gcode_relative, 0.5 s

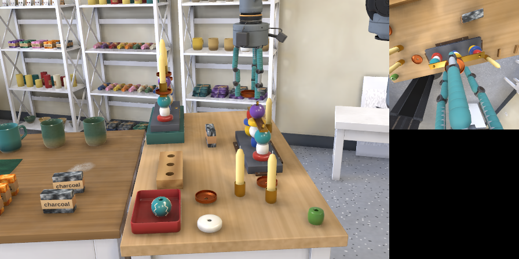R 605 31 208, 0 0 -100, 98 -17 0, 55. Base. Camera -155 914 519, 71 -61 -35, -66 -75 -3

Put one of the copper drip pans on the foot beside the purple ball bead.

G91 G1 X-8.7 Y-21.7 Z-12.3 A0.0 B0.0 C0.0 S53.1
